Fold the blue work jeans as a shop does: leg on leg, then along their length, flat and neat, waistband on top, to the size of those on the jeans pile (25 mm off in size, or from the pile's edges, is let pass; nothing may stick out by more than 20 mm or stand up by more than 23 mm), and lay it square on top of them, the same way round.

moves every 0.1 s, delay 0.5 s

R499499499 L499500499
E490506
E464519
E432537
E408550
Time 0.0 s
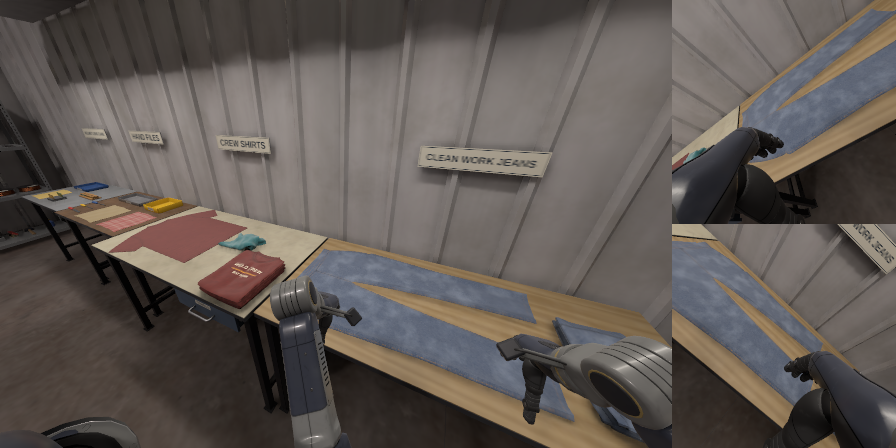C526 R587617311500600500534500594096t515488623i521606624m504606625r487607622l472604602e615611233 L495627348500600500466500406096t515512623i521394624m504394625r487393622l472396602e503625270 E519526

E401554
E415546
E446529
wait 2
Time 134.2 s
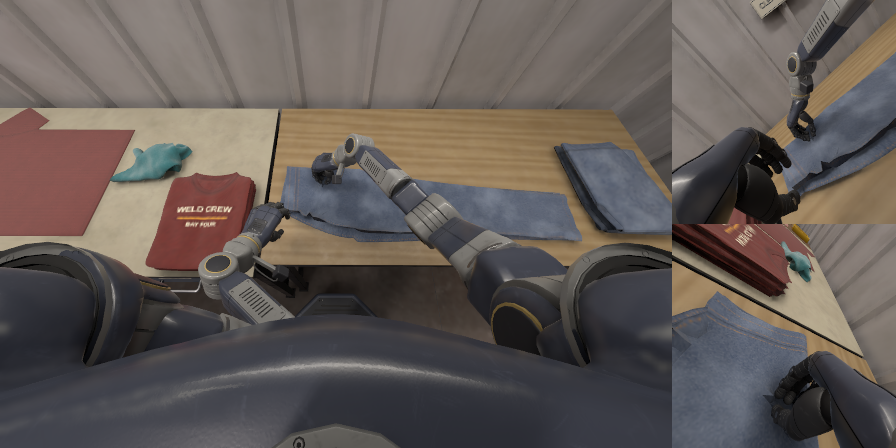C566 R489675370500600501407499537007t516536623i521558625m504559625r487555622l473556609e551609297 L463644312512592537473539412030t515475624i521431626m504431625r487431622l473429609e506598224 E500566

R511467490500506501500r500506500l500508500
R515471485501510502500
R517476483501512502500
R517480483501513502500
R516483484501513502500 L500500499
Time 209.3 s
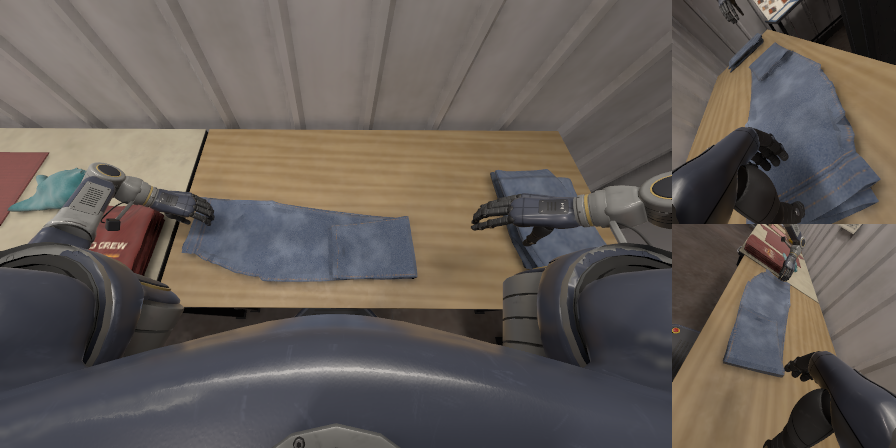C566 R605624295500600500406500534096t515488623i521606624m504607626r488607622l472605602e623546218 L388667324502600500400502501055t515488625i521419625m504418625r488418621l472416609e383589261 E500566

R510500497
hold
hold
hold
hold
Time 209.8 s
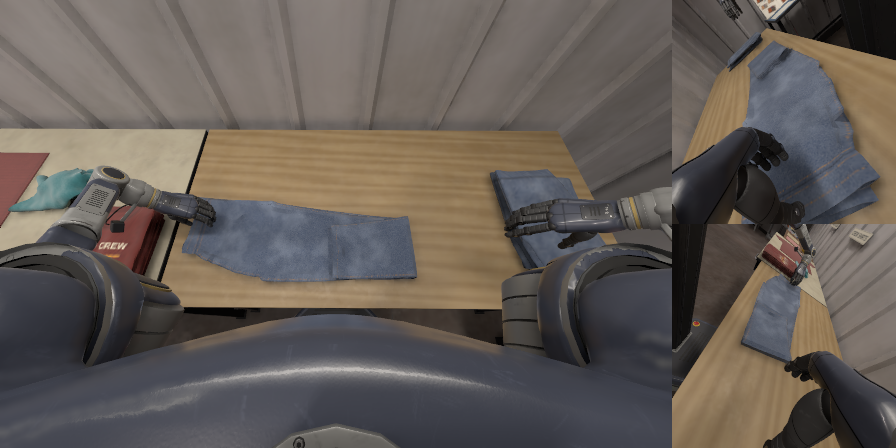C566 R620624293500600500404500527096t515488623i521606624m504607626r488607622l472605602e624549221 L388669324502600500400502501055t515488625i521419625m504418625r488418621l472416609e383590262 E500566

L499500499
R499500498
hold
hold
hold
hold
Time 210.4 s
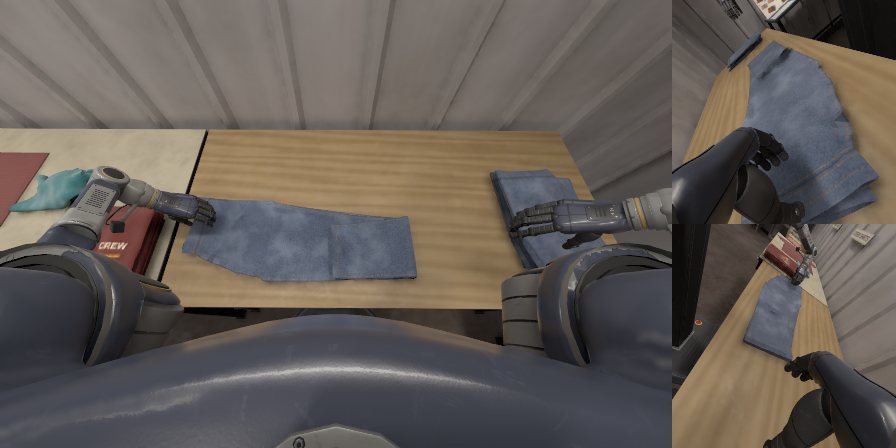C566 R621624293500600500404500527096t515488623i521606624m504607626r488607622l472605602e624549221 L388669324502600500400502501055t515488625i521419625m504418625r488418621l472416609e384590262 E500566

hold
R500499499
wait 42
L500501500
L501502500
L501503499
L501503499
L501503499
L501503499
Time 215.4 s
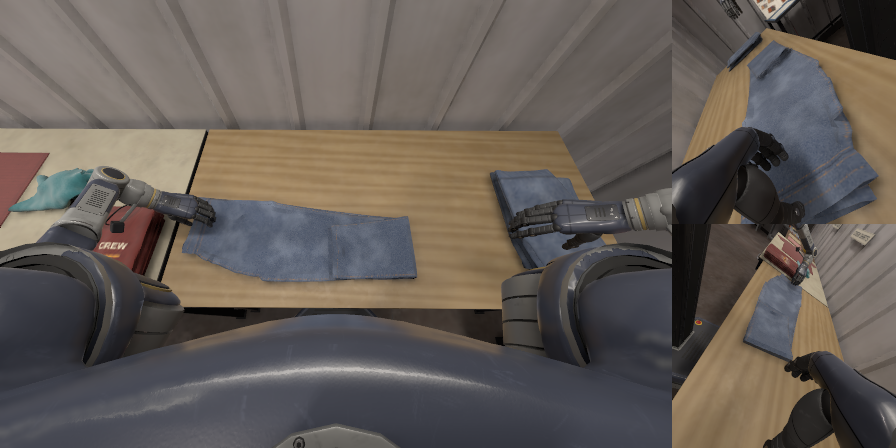C566 R620624292500600500404500527096t515488623i521606624m504607626r488607622l472605602e624549221 L388669324502600500400502501055t515488625i521419625m504418625r488418621l472416609e384590262 E500566

L500503499
L500503499
L500504499
L499504499
L499503499
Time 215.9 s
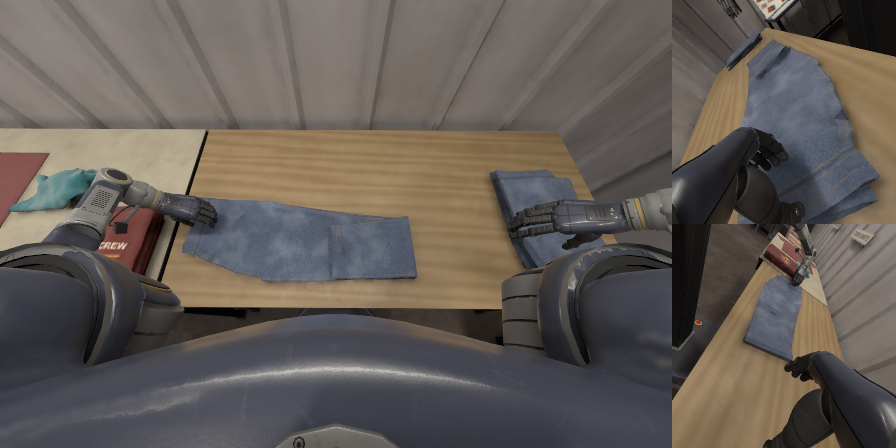C566 R620624292500600500404500527096t515488623i521606624m504607626r488607622l472605602e624549221 L388671324502600500400502501055t515488625i521419625m504418625r488418621l472416609e384591263 E500566

L500503499
L500503499
L500504499
L500504499
L500504499
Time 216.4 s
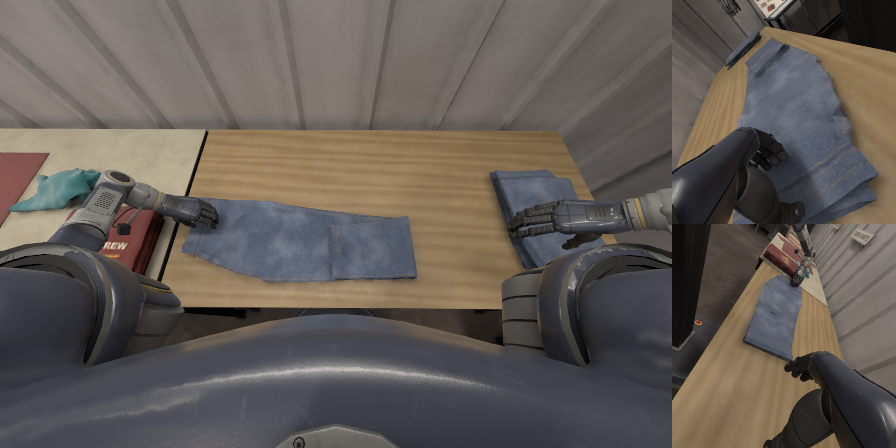C566 R620624292500600500404500527096t515488623i521606624m504607626r488607622l472605602e624549221 L388673324502600500400502501055t515488625i521419625m504418625r488418621l472416609e385592264 E500566

L500500499
Lt500500499
hold
hold
hold
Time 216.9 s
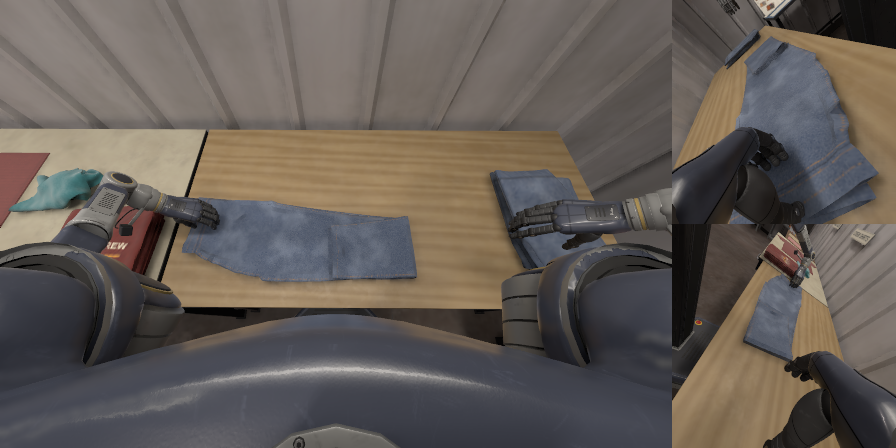C566 R620624293500600500404500527096t515488623i521606624m504607626r488607622l472605602e623549221 L388675324502600500400502501055t515488625i521419625m504418625r488418621l472416609e386593265 E500566

hold
Lt500500501
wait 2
L500501499
L500502499
hold
L500502499
hold
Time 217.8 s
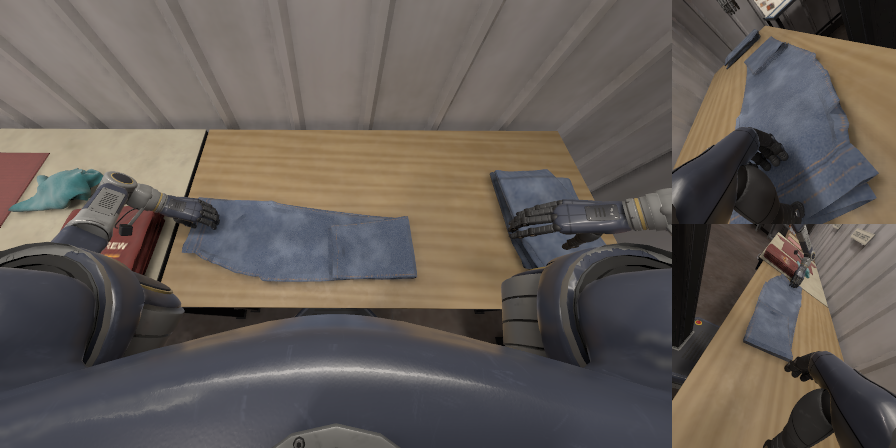C566 R620624292500600500404500527096t515488623i521606624m504607626r488607622l472605602e624549221 L388674324502600500400502501055t515488624i521419625m504418625r488418621l472416609e386593264 E500566

hold
L500503499
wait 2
L500502499i500499500
L501502499t500495500i500505500m500505500r500505500l500505500
L502503499
L503502499i500505500m500505500r500505500l500505500
L504502499i500505500m500505500r500505500l500505500
L504502499t500495500i500505500m500505500r500505500l500505500
L504502499t500499500i500505500m500505500r500505500l500505500
L504503499i500505500m500505500r500505500l500505500
L503502499t500499500i500505500m500505500r500505500l500505500
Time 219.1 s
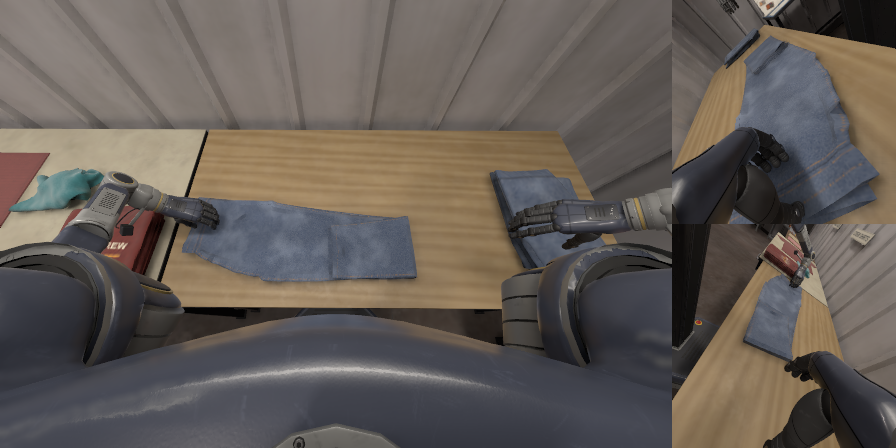C566 R620624293500600500404500527096t515488623i521606624m504607626r488607622l472605602e624549221 L388675324501600500400501501051t515488624i521422625m504422625r488422622l472420609e386593264 E500566

L503502499i500505500m500505500r500505500l500505500
L504503499i500505500m500505500r500505500l500505500
L504502499t500497500i500505500m500505500r500505500l500505500
L503502499i500505500m500505500r500505500l500505500
L503503499i500505500m500505500r500505500l500505500
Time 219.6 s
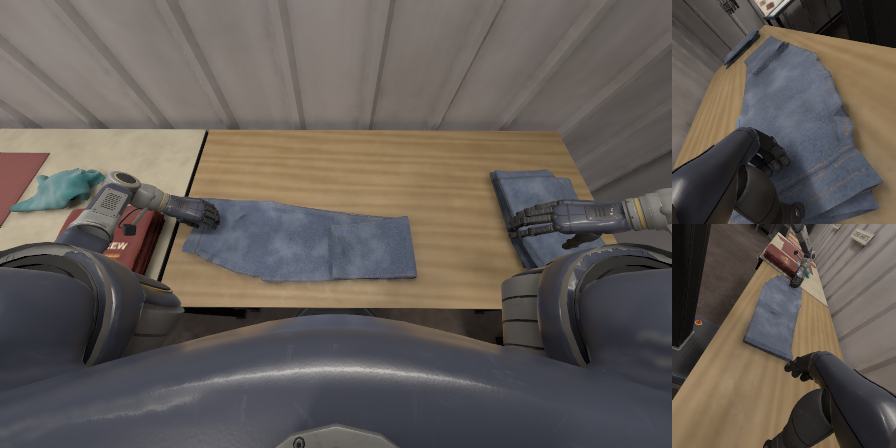C566 R620624293500600500404500527096t515488623i521606624m504607626r488607622l472605602e624549221 L390674324502600500400502501046t515490624i521429625m504429625r488430622l472428609e386593263 E500566

L503503499i500506500m500506500r500505500l500505500
L503503498i500506500m500506500r500505500l500505500
L504502498i500506500m500506500r500505500l500505500
L504502499i500507499m500506499r500505500l500505500
L503503499i500507499m500506499r500505500l500505500
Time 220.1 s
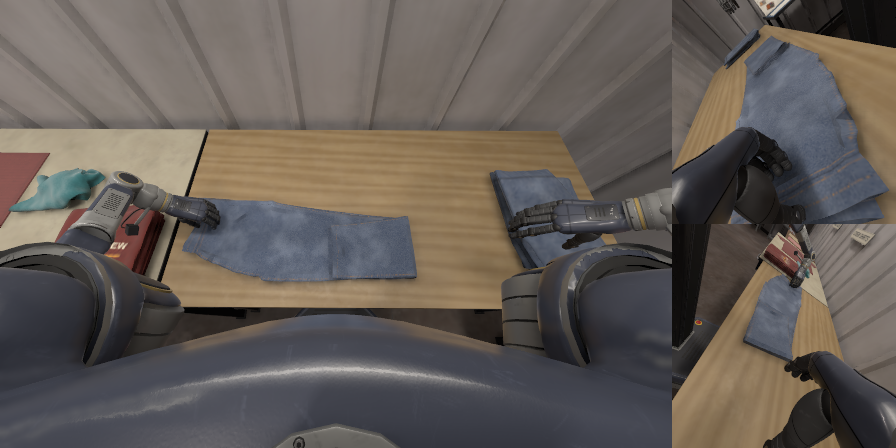C566 R620624293500600500404500527096t515488623i521606624m504607626r488607622l472605602e624549221 L392674324502600500400502501041t515492624i521437626m504436626r488438622l472436609e386594263 E500566

L503503498i500506499m500506499r500505500l500505500
L502502498i500505500m500505500r500505500l500505500
Li500505499m500505500r500505500l500504500
Lm500505500
Lt501482499i500503499m500502499
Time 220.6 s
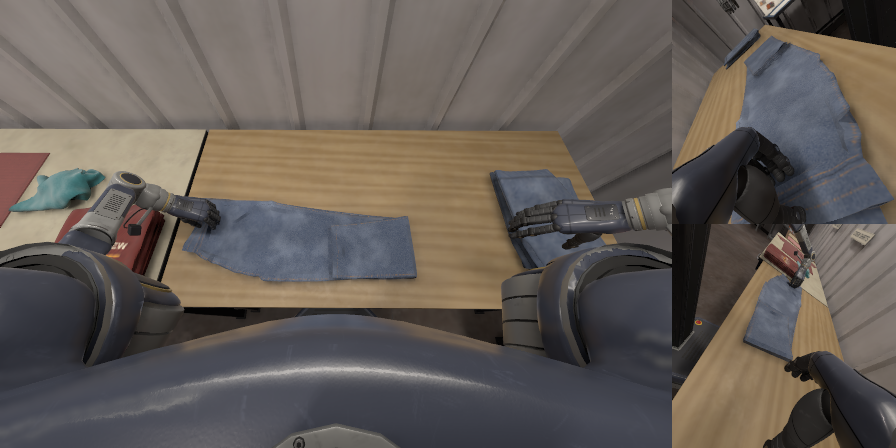C566 R620624293500600500404500527096t515488623i521606624m504607626r488607622l472605602e624549221 L393674324501600500400501501034t514494624i521445626m504444626r488446622l472445609e386594262 E500566

Lt502475498i499506498m501503498
Lt502470496i499509496m501505497
Lt502475496i499510496m501506498
hold
Lt502483497
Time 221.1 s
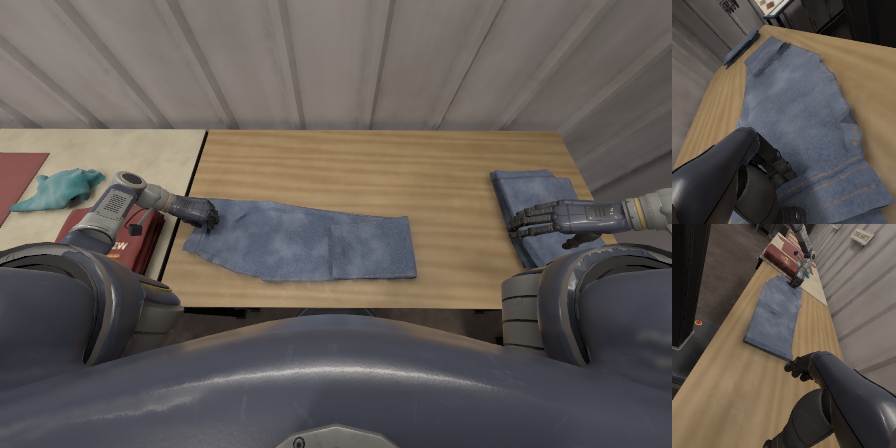C566 R620624293500600500404500527096t515488623i521606624m504607626r488607622l472605602e624549221 L394674324501600500400501501026t514492624i521452625m504452626r488453622l472451609e386594261 E500566

Lt502481496
Lm500504498
hold
hold
hold
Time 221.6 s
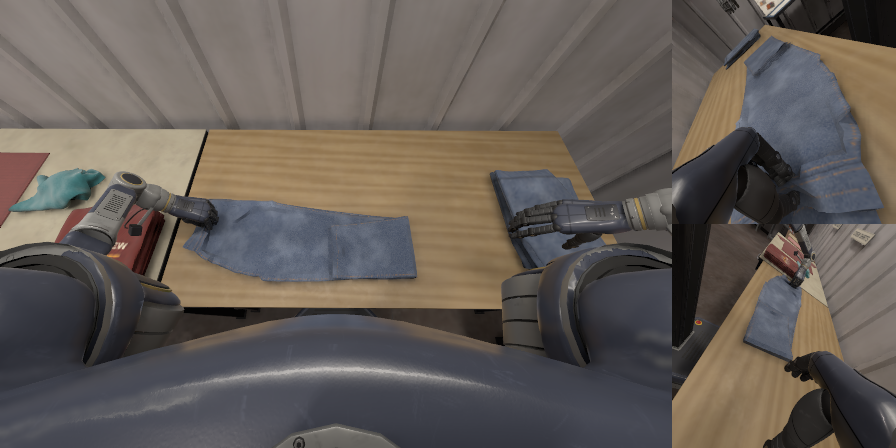C566 R620624293500600500404500527096t515488623i521606624m504607626r488607622l472605602e624549221 L394674324502600500400502501006t515476624i521456623m505454625r488453622l472451609e386594261 E500566

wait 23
L502500499
L502497499500500500500
L503494499
L503491499
L504488499500500501500t501483496
L505487499
L506487498
L506487498500500501500
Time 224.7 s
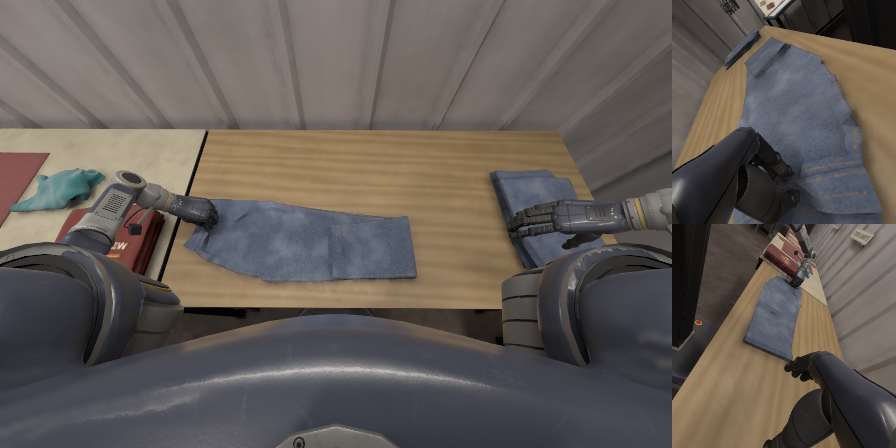C566 R620624292500600500404500527096t515488623i521606624m504607626r488607622l472605602e624549221 L395672324501600500400501501004t515473624i522455624m504454625r488453622l472451609e385594260 E500566

L508487499
L509488499
L509489499e496494497
L509490500500500501500e496494498
L509490499
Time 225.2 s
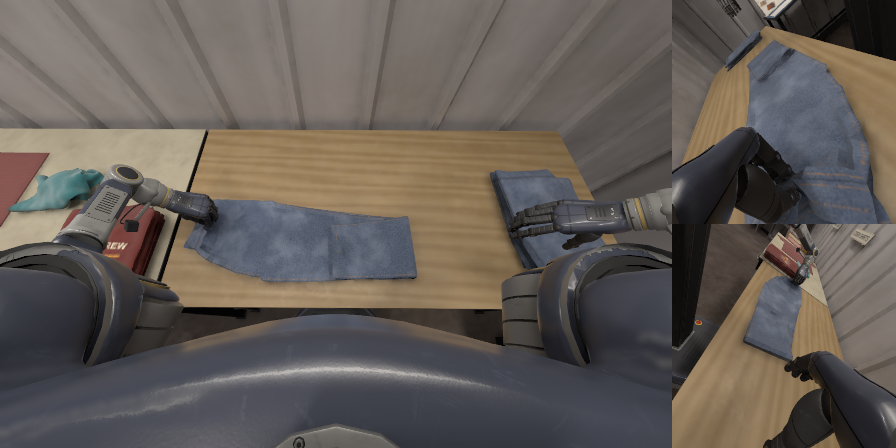C566 R620624292500600500404500527096t515488623i521606624m504607626r488607622l472605602e624549221 L398666324499600500400499501003t515473624i522455624m504454625r488453622l472451609e384592257 E500566

L508491499
L506493499
L504495499500501501500
L502498499
hold
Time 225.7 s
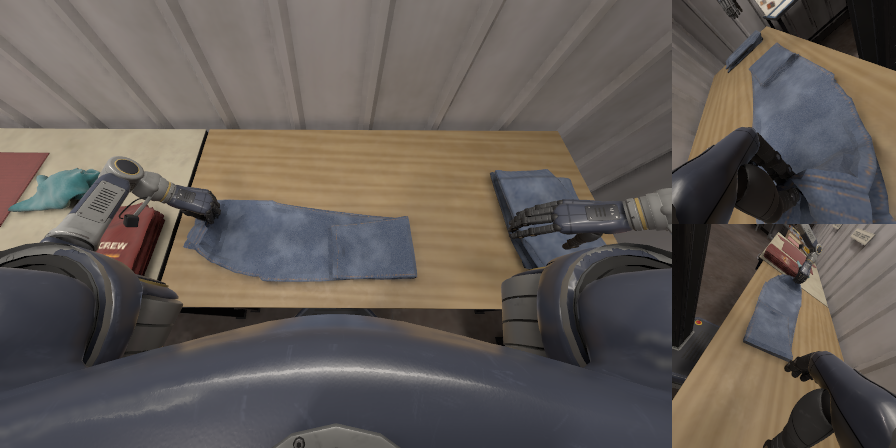C566 R620624292500600500404500527096t515488623i521606624m504607626r488607622l472605602e624549221 L403660323498600500400498501003t515473624i522455624m504454625r488453622l472451609e382590254 E500566

hold
hold
L500499499
hold
hold
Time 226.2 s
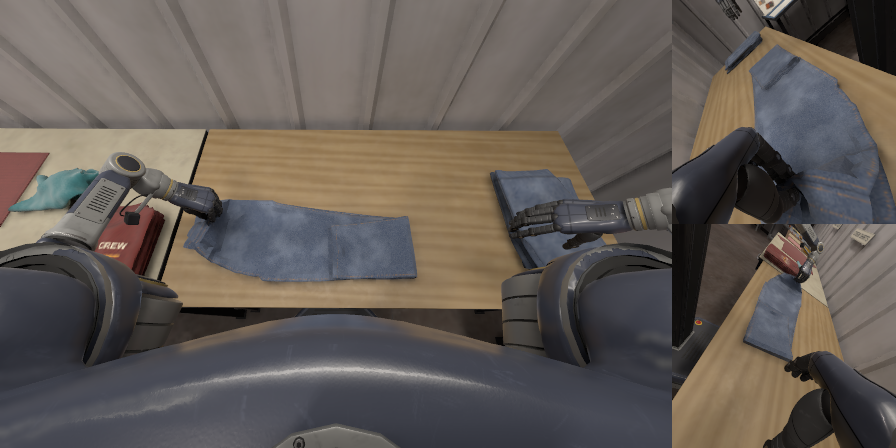C566 R620624292500600500404500527096t515488623i521606624m504607626r488607622l472605602e624549221 L405658323497600500400497501003t515473624i522455624m504454625r488453622l472451609e382590254 E500566

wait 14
L498501499
L496504499
L493506500501499499500
L491508500
L490509499500500499500
L490510499
L489511499500500499500
L489511499
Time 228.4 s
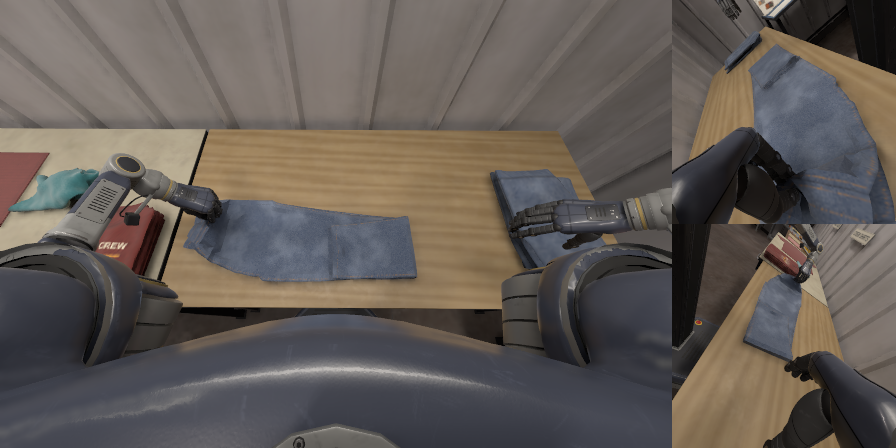C566 R620624292500600500404500527096t515488623i521606624m504607626r488607622l472605602e624549221 L402660324498600501400498501003t515473624i522455624m504454625r488453622l472451609e382590254 E500566

L491512499500500499500
L492512499
L492512499501500499500
L493511499
L496508499e501499505
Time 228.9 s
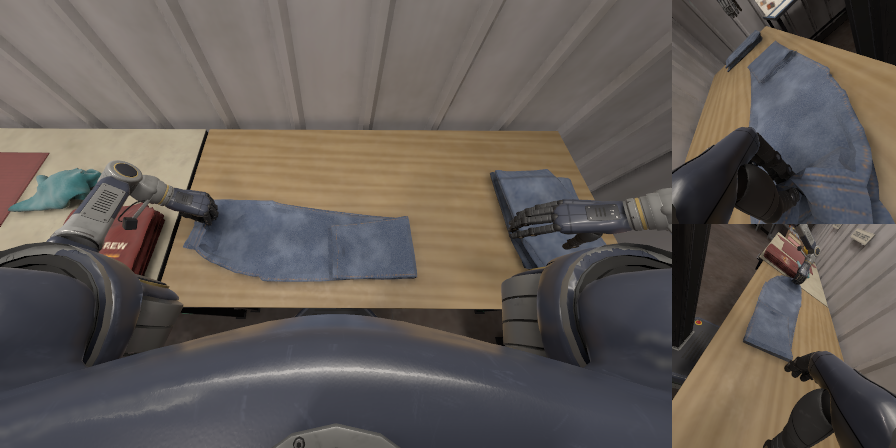C566 R620624292500600500404500527096t515488623i521606624m504607626r488607622l472605602e624549221 L397666324500600500400500501003t515473624i522455624m504454625r488453622l472451609e383592257 E500566

L498505500500500499500
L498503499
hold
hold
hold
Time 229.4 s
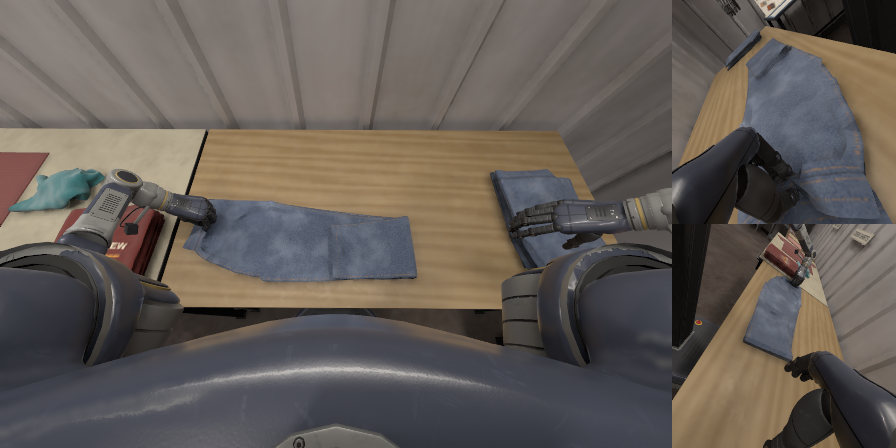C566 R620624292500600500404500527096t515488623i521606624m504607626r488607622l472605602e624549221 L394672324502600501400502501004t515473624i522455624m504454625r488453622l472451609e385594260 E500566

Lr500499500
Lt501491498i499498501m499495501r499491502l497493502
Lt500511502i501473505m499472504r498474504l495475503
Lt500526501i500453502m500456502r498458501l499457498
Lt500531500i500455499m501459498r500461498l502467496
L500500500t500523498i499474496r502476496l503481495
Lt500510499i499491498r502490497l503490496
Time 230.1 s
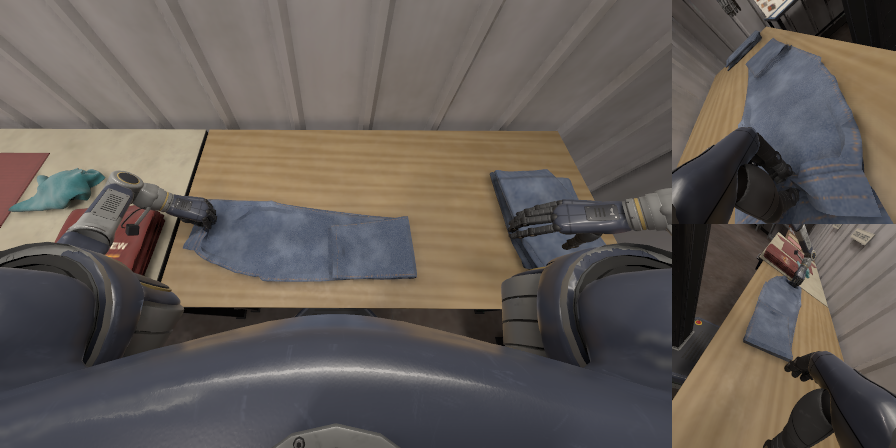C566 R620624292500600500404500527096t515488623i521606624m504607626r488607622l472605602e624549221 L393673324502600501400502501004t515472624i522454624m504453625r488453622l472451609e385594261 E500566

L500499499m500497499l502494498
hold
L499500499
L498500499l500499500
L498500499
